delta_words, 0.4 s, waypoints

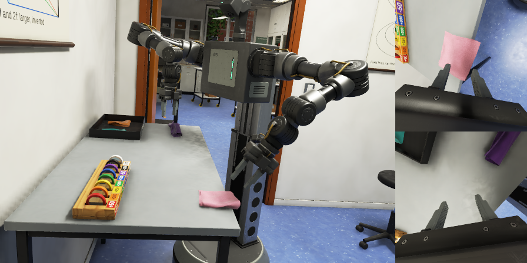R -115 312 1550, 0 100 -1, 69 0 72, 61. L 174 392 951, -54 84 -4, 84 54 7, 47. Base. Camera 464, 2 25 97, 100 -9 0

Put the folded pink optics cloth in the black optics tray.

R right 0 L right 34 down 22 tipnear 2 tipleft 24 open 5 B500500500
